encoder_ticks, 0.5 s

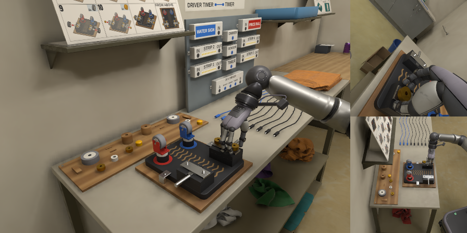R joints 147 112 53 115 -72 -89 -45, 348 -334 74, -1 -1 -100, 52 85 -1, 34, tips 13 16 105, 20 63 106, 5 63 105, -8 34 55. Torso joints 703. Base. Camera 247 249 426, 40 -82 -40, -91 -42 -5
3725,3320,2650,3352,1224,1030,1532,34,13,16,105,20,63,106,5,63,105,-8,34,55,703,0,0,2048

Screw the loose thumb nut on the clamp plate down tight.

3674,2967,2469,3137,1491,859,773,34,12,16,105,20,63,106,5,63,105,-8,33,56,704,0,0,2048
